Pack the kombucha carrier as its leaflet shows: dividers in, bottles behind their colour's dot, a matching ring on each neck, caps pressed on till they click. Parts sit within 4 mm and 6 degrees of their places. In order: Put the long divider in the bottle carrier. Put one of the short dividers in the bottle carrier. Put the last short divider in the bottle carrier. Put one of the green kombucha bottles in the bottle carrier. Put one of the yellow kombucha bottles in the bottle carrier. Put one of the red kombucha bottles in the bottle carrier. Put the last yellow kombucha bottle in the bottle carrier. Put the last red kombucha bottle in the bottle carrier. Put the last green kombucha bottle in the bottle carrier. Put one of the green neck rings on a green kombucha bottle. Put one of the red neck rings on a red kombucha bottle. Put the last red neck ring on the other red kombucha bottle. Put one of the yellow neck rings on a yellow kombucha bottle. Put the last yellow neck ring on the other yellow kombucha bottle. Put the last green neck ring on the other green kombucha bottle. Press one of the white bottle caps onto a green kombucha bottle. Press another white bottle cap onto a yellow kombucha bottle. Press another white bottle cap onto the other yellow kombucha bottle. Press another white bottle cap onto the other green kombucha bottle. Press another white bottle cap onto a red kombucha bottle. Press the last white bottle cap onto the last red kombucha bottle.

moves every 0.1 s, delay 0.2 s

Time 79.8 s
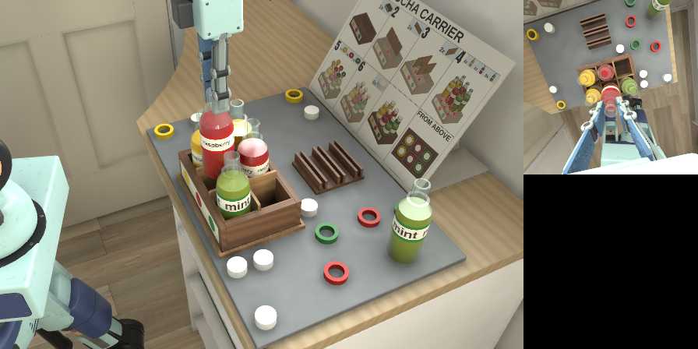C543 R482618425500600500543500410025e409521384

hold
R500504500
R501509500
R501514500
R501517500
R500524500
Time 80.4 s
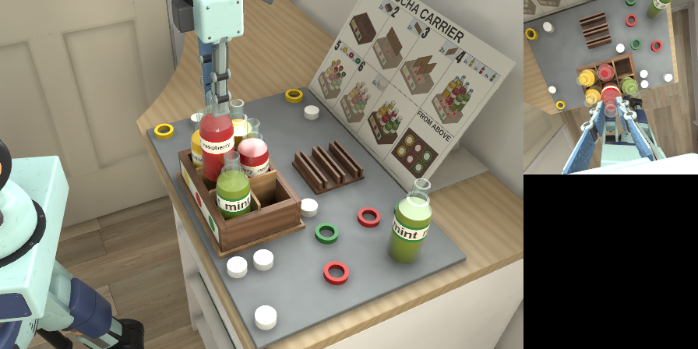C543 R482621425500600500543500410025e410521385

R499528500
R499527500
R500522500
R500516500
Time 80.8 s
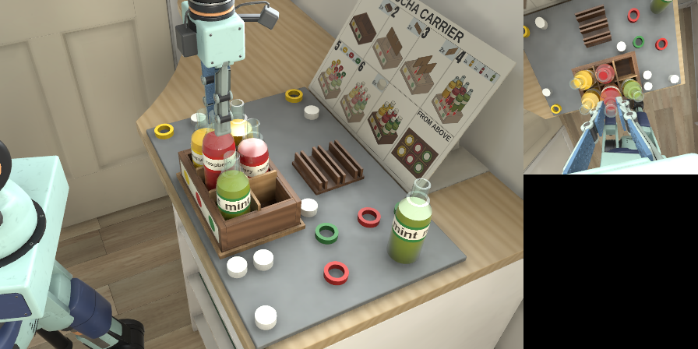C543 R482631426500600500543500410025e413522388

R500509500
R499503499
hold
R500499500
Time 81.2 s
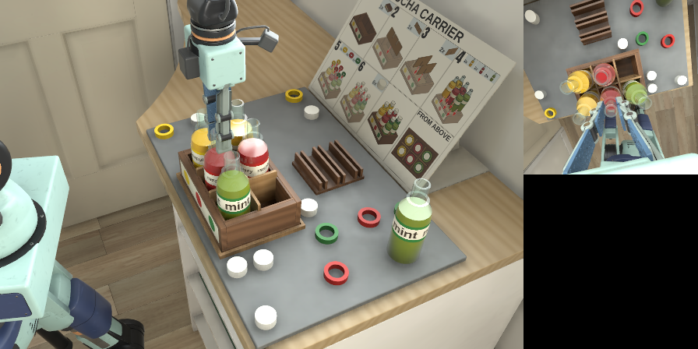C543 R482639426500600500543500410025e416523391

hold
R500500500500500500515
hold
hold
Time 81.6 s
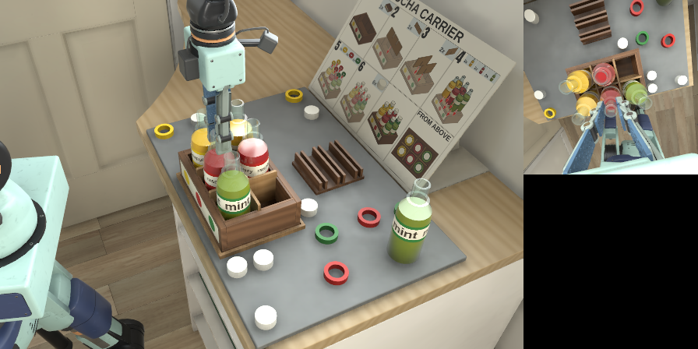C543 R482639426500600500543500410025e416523391

hold
hold
hold
R500491500
R501481500
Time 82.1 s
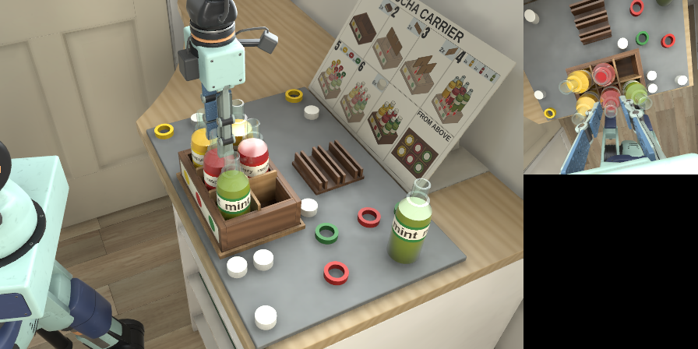C543 R482639425500600500543500410040e416523391

R508469497
R518464494500500499515
R536470487
R551480482501500499500e522506518
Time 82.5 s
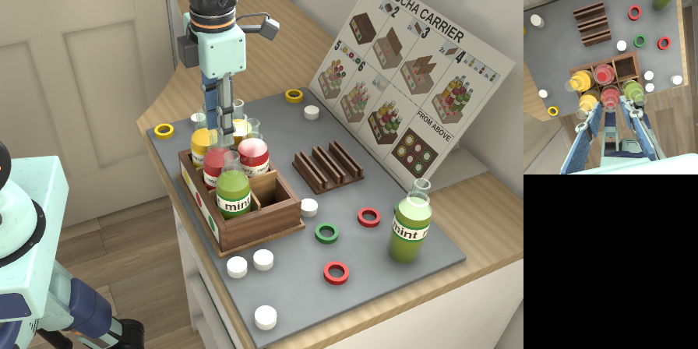C543 R483631425500600500543500410040e414522389

R561491478501500498500
R562498478
R562501476501501497500
R563502477
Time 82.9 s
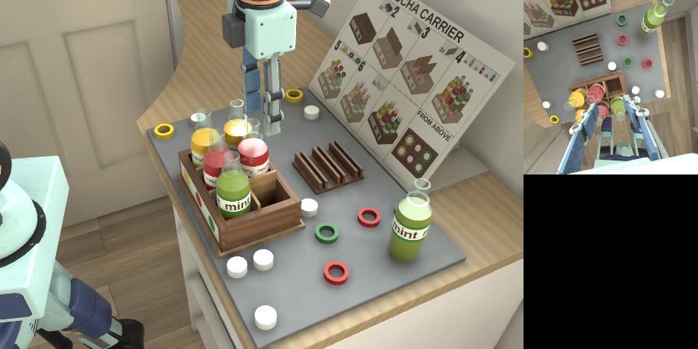C543 R503622418502600502543500410055e421524394

R563501477501500497500
R562502477501500496500
R562504477501500496500
R560507478501500497500
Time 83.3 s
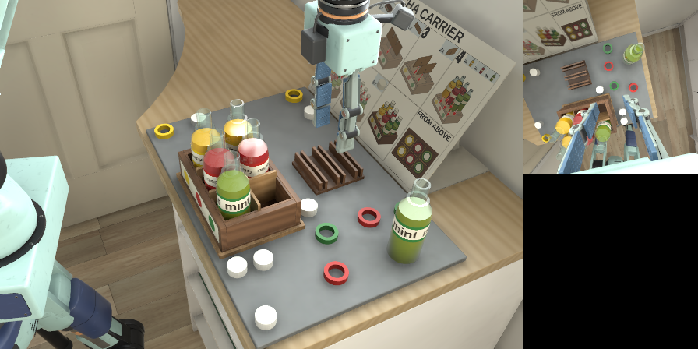C543 R530622409504600503543501410055e441533401

R551514481501500497500
R540518485
R523518491
R510515497
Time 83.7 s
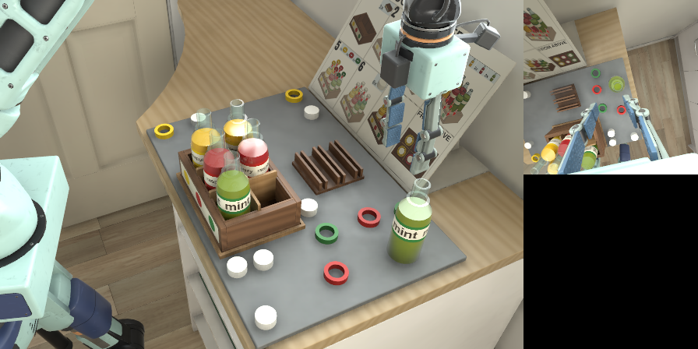C543 R554625400507600504543500410055e462547399

R502509500
hold
hold
hold
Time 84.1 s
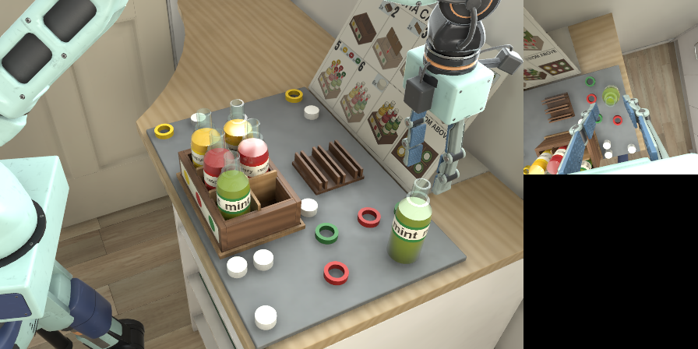C543 R561631398508600504543500410055e467552398

hold
R501506500
R501512501
R501520501
R501522501
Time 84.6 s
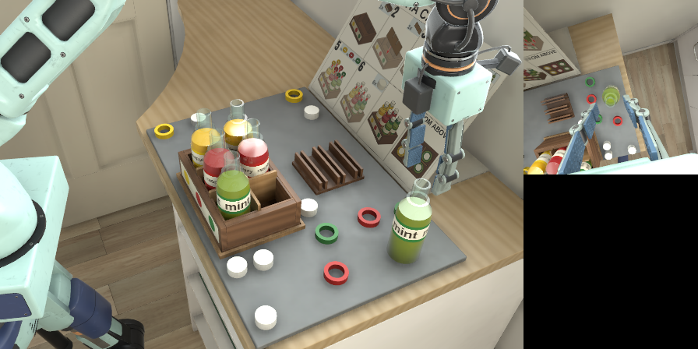C543 R561631398509600504543500410055e467552398

R501519500
R500512500
R500506500
hold
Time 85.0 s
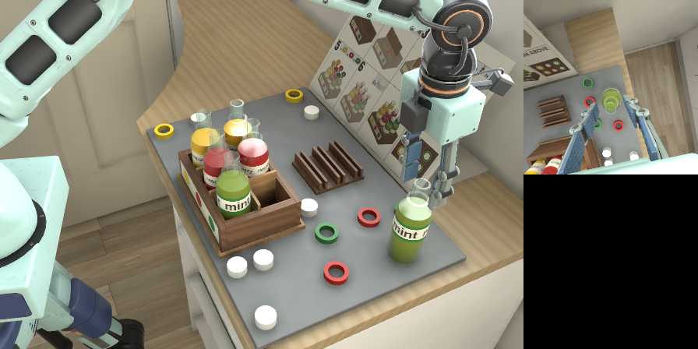C543 R561640398509600504543500410055e469554399

hold
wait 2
R500500500500500500460
R500500500500500500460
R500500500500500500460
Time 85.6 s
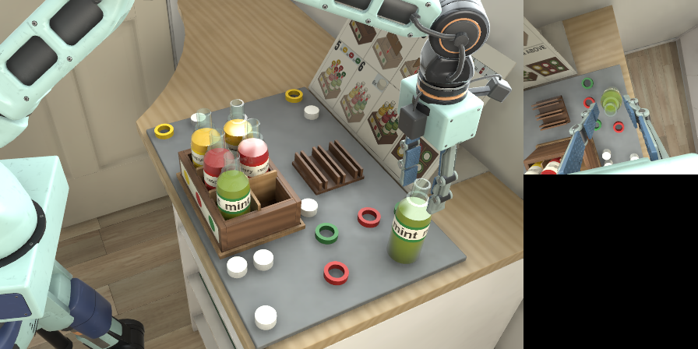C543 R561641398509600504543500410055e469554399

R500500500500500500468
hold
hold
hold
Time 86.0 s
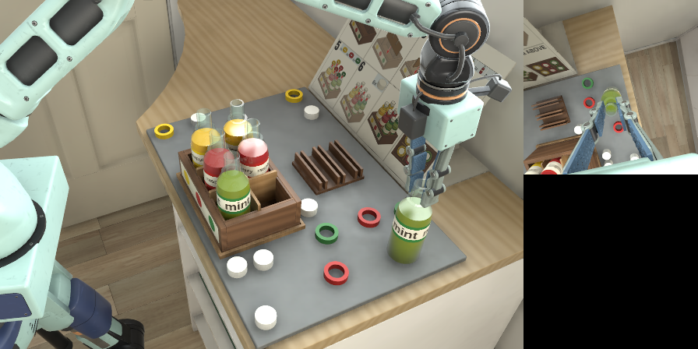C543 R561641398509600504543500410025e469554399

hold
R500492499
R498482500e495495502
R491471503e488487504
R481464507
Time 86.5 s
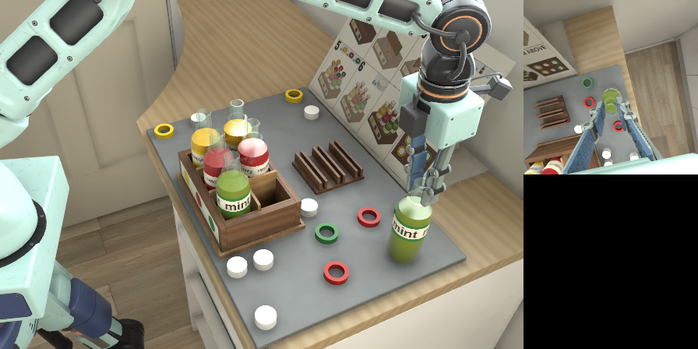C543 R561640398509600504543500410025e469554399

R468465512
R456470515
R449477518
R448480518
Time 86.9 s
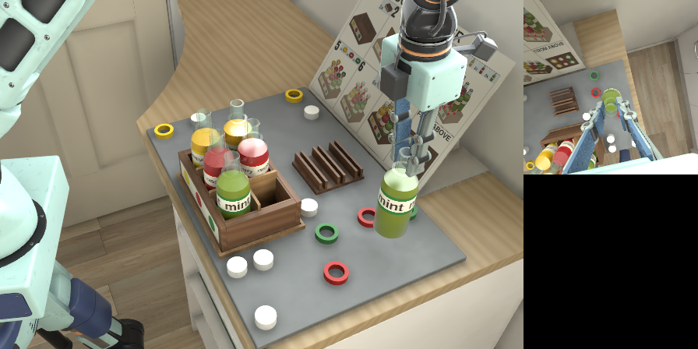C543 R551626402510599504543500410025e460545400

R448482518
R448483518
R446484519
R447486518
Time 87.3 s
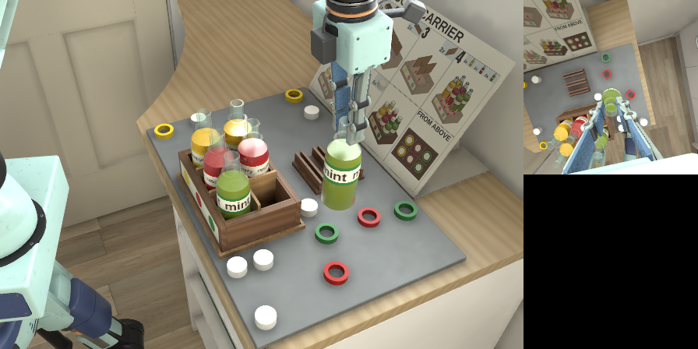C543 R529618409510599504543499410025e439531399

R454494516
R463501513
R476507509
R489508504
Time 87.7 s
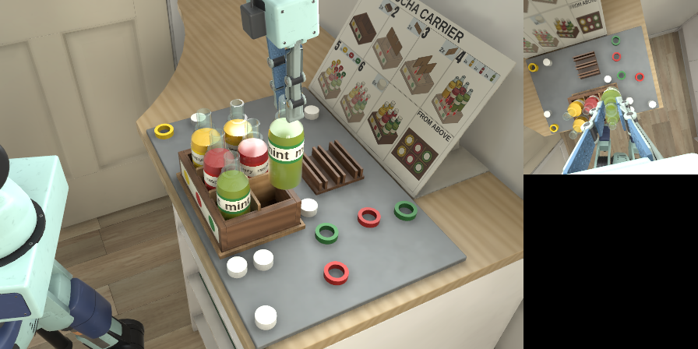C543 R507615416510599504543500410025e420523392

R497506501
hold
hold
hold
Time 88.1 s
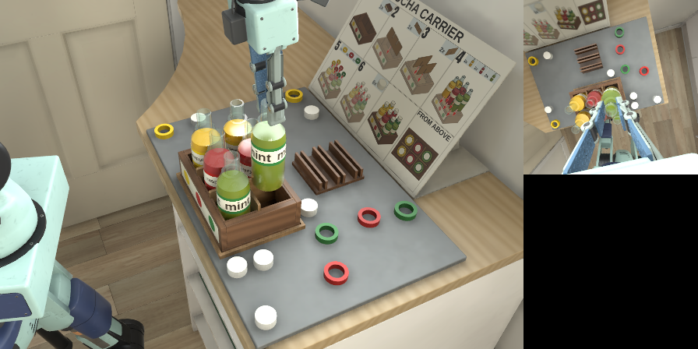C543 R503618418509600504543500410025e416522389

hold
R500504500
R500509500
R500514500
R500517499
R500524499
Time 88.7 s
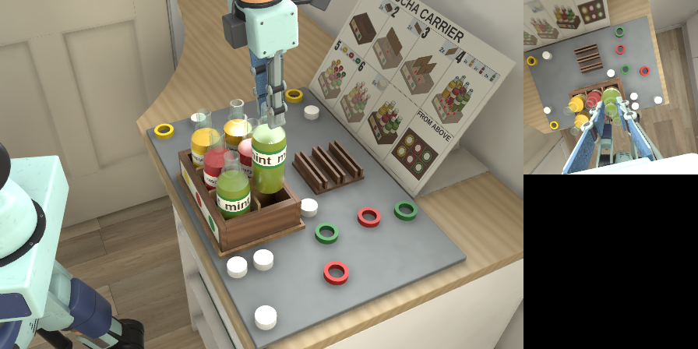C543 R503620418509599504543500410025e417523390

R500529500
R500527501
R499522500
R499516500
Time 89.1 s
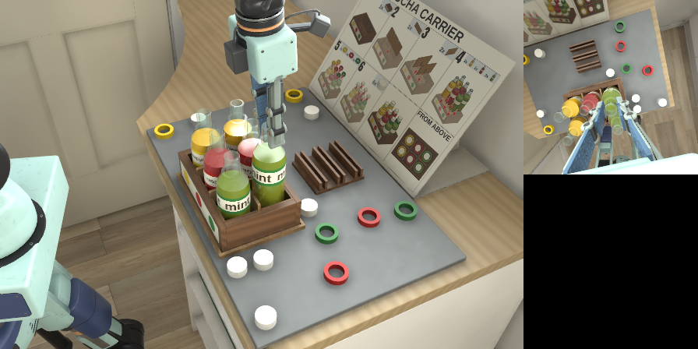C543 R503631418509599505543500410025e420524393

R499510500
R500503500
hold
R500500499
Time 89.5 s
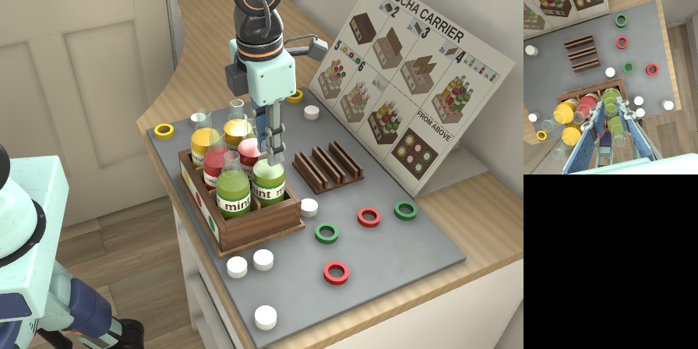C543 R503639418509599504543500410025e423525395

hold
R500501499500500500515
hold
hold
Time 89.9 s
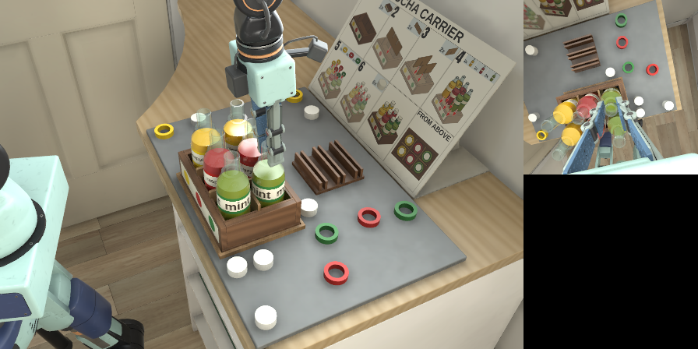C543 R503639418509599505543500410025e423525395

hold
hold
hold
R500491501
R501482501
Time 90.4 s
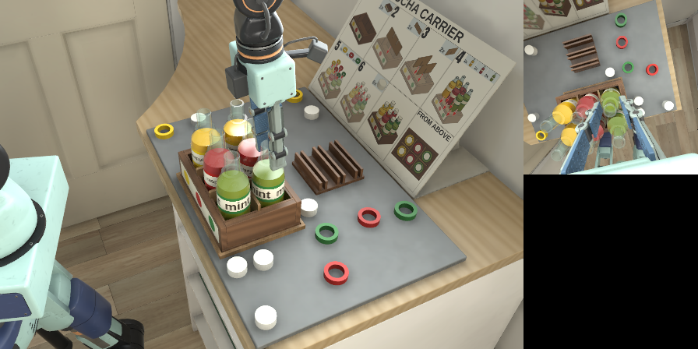C543 R503639418509599505543500410040e424525395

R505481502
R511487504499500501517
R524504509e521510521
R536522511499500502500
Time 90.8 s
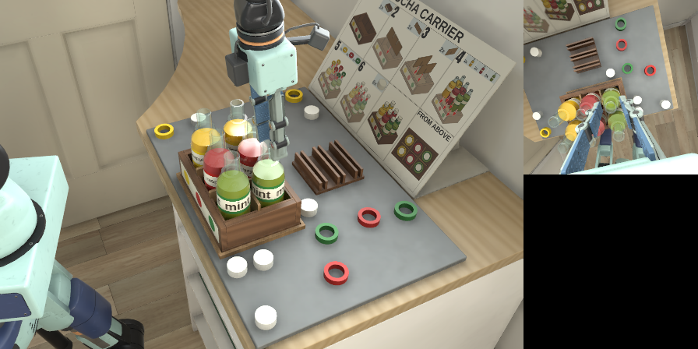C543 R504633418509599505543500410040e422524394

R541535503499500503500
R539541490499500503500
R531543475499500502500
R524545467499500502500
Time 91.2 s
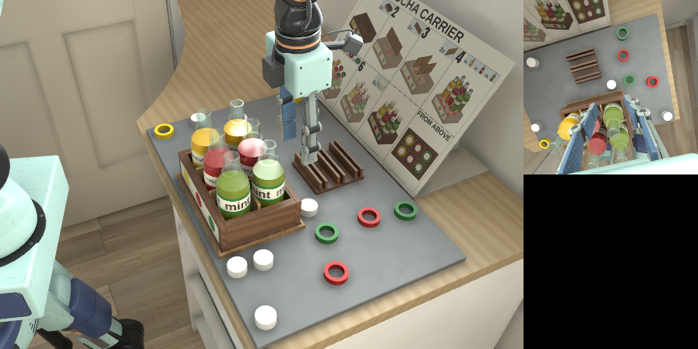C543 R517640421505600502543500410057e436531404

R516545471499500502500
R509542482
R504531492499500500500
R501519497
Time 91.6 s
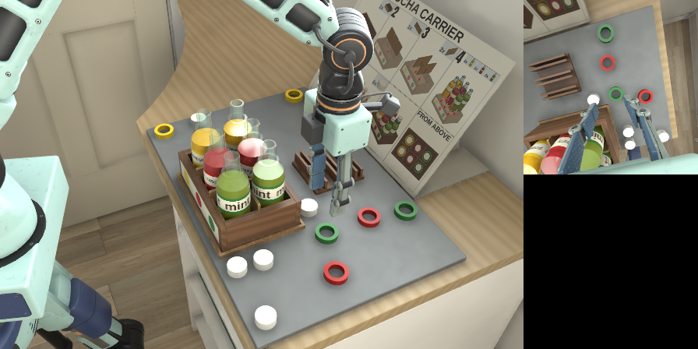C543 R528659410500600501543500410057e453542407

R500509499
hold
hold
hold
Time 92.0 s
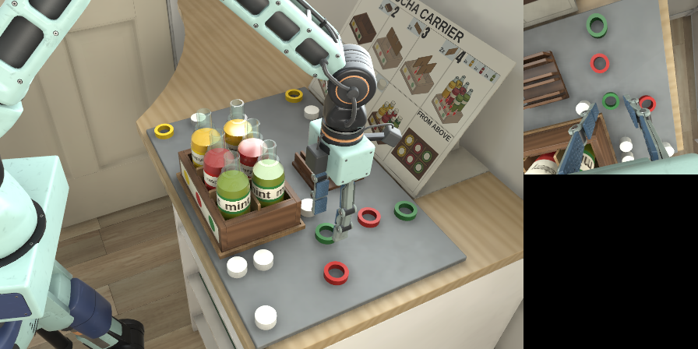C543 R529669408500600500543500410057e459547408

hold
R500507500
R500514500
R500515500
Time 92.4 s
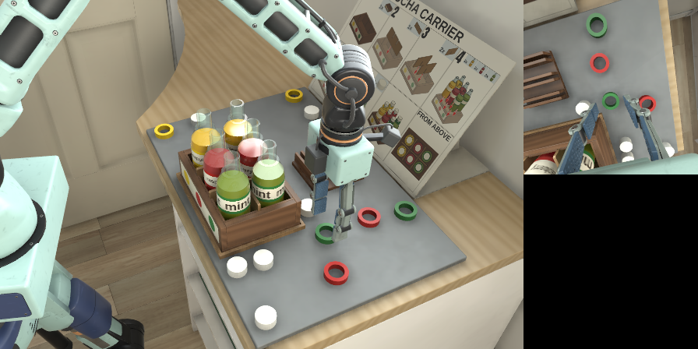C543 R529669408500600500543500410057e458547408

R500512500
R500507500
hold
hold
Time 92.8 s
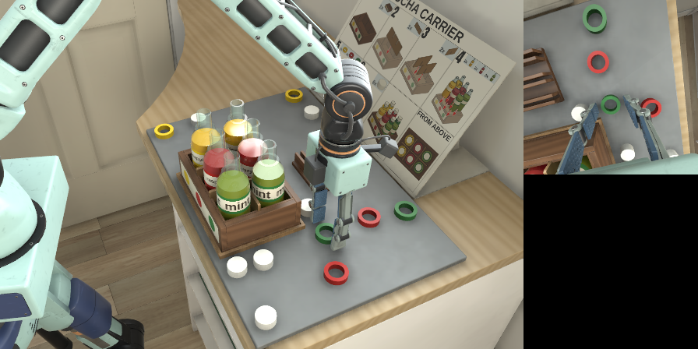C543 R529675408500600500543500410057e461549408

R500500500500501500474
hold
hold
hold
hold
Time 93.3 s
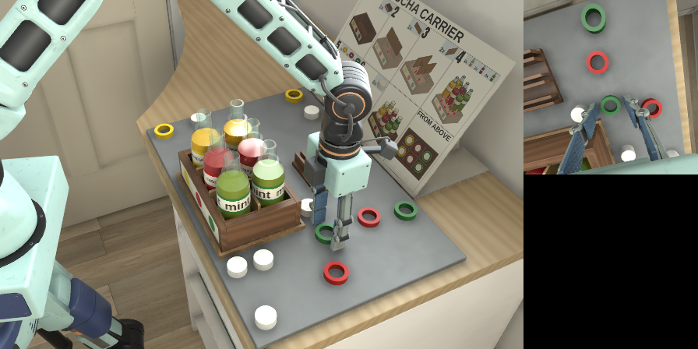C543 R529675408500600500543500410051e461549408

hold
hold
R500500500500499500490
hold
hold
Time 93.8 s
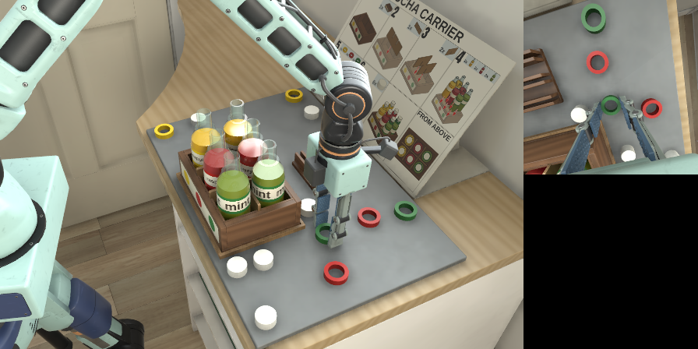C543 R529675408500600500543500410039e461549408

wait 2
R500492500
R500480500
R500462500
R499449500e478480496
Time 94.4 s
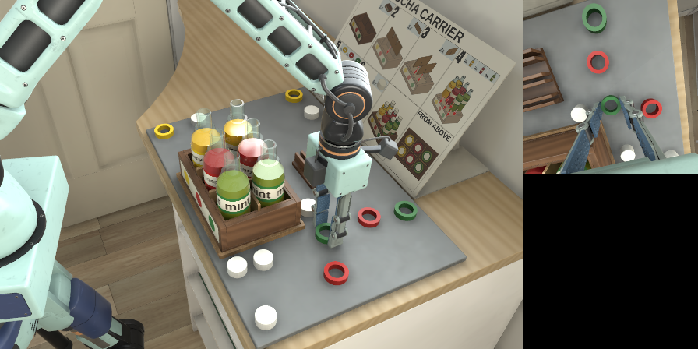C543 R529674408500600500543500410039e461549408

R497440501e475478495
R493438503e473479493
R486442506e470479492
R478448509e468479492
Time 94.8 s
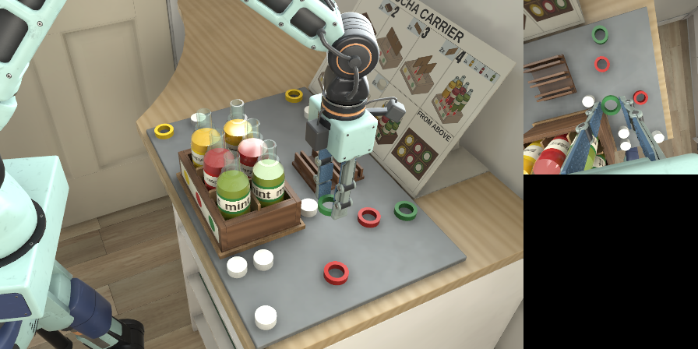C543 R529654408501600500543499410039e452540406

R468459513e464479491
R461471516e463481490
R458482516
R462491515
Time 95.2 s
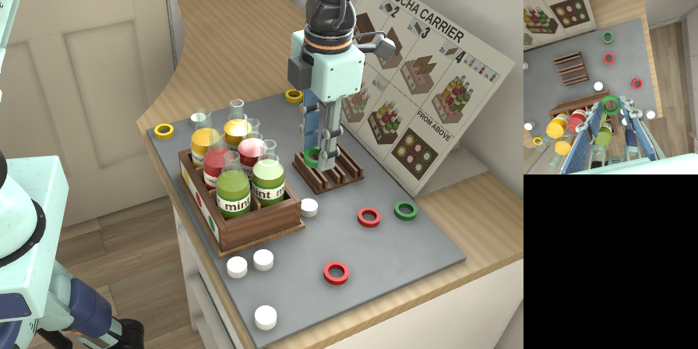C543 R520631411501600500543499410039e437531401

R475501510
R488508505
R496508502
hold
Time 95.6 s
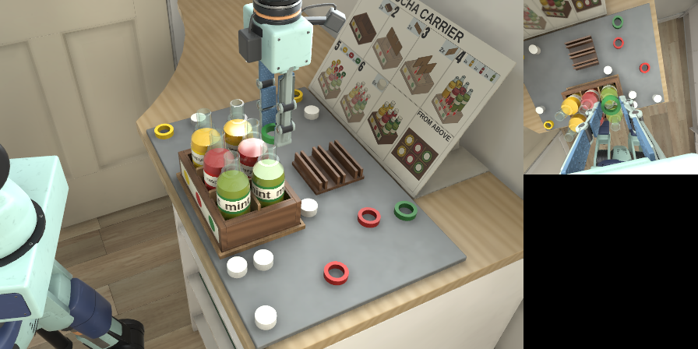C543 R504626417501600500543499410039e424525397

hold
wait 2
R500501500
R499502501
R499504501
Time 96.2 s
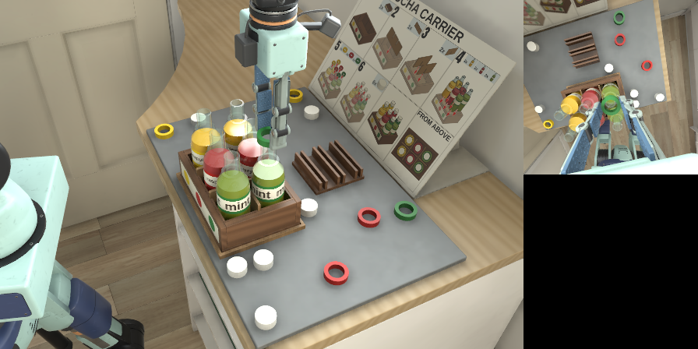C543 R503628418500600500543500410039e425525397

R499505501
R499506500
R499506500
R500505500
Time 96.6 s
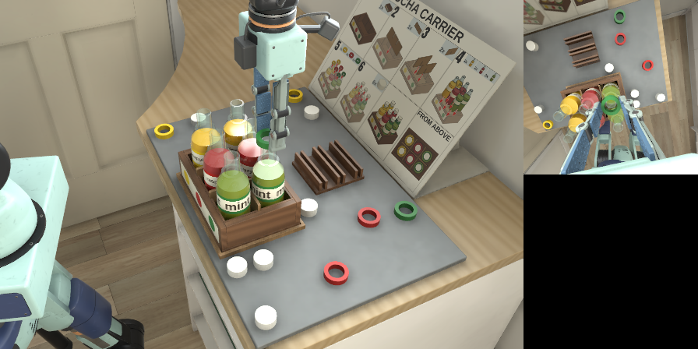C543 R503630418500600500543500410039e425526397

R500505500
R500505500
R500505500
R500505500
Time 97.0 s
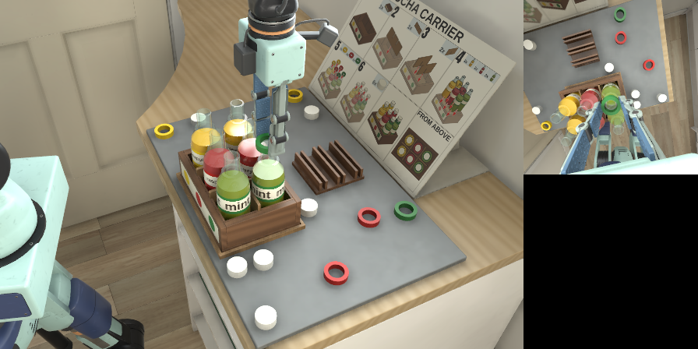C543 R503632418500600500543500410039e426526398

R500505500
R500505500
R500505500
R500506500
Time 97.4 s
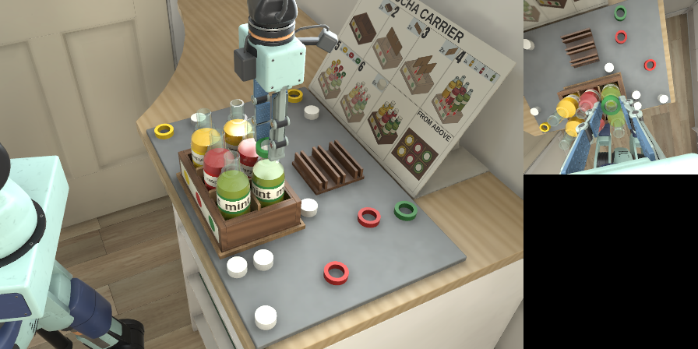C543 R503635418500600500543500410039e426526398

R500506500
R500505500
R500505500
R500504500
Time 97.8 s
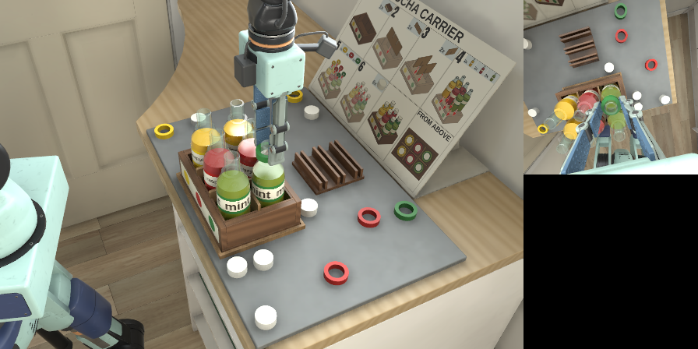C543 R503637418500600500543500410039e427527399

R500503500
R500502500
hold
hold
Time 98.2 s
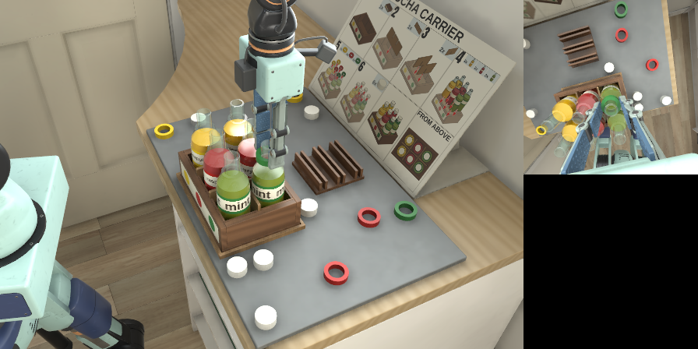C543 R503639418500600500543500410039e428527399

hold
R500500500500500500515
R500500500500500500510
hold
hold
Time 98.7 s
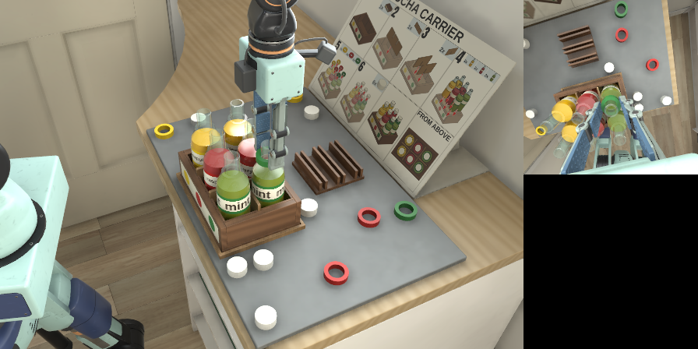C543 R503639418500600500543500410040e428527400

hold
hold
R500491500
R501482499
R504473495
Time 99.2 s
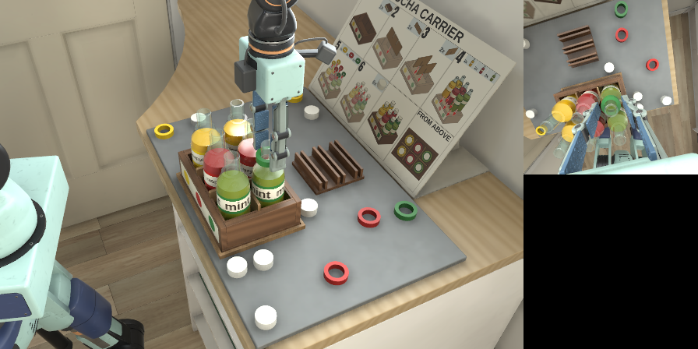C543 R503639418500600500543500410049e428527400

R510470488500500500509
R522482476
R532499464
R538515458
